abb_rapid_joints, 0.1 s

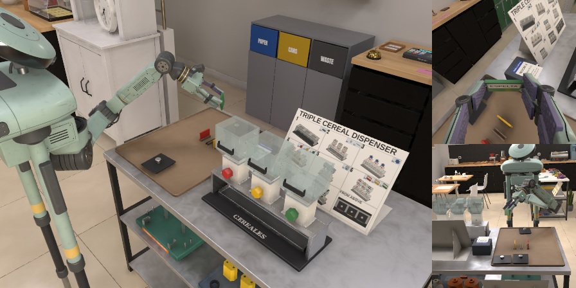R joints -50 79 51 109 97 76 9, 804 -87 276, 58 -58 -57, -79 -56 -23, 59. Torso joints 612. Base. Camera -103 -1022 892, 58 61 -54, 72 -69 0
MoveAbsJ [-50.5,79.0,50.9,108.6,96.9,75.9,8.9], vmax, fine, tool0;
g_MoveTo 58.7;
Set_torso [612.3];
Set_base [0.0,0.0,0.0];

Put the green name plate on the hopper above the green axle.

MoveAbsJ [-47.9,81.8,49.7,114.6,104.4,75.0,-8.0], vmax, fine, tool0;
g_MoveTo 49.6;
Set_torso [610.8];
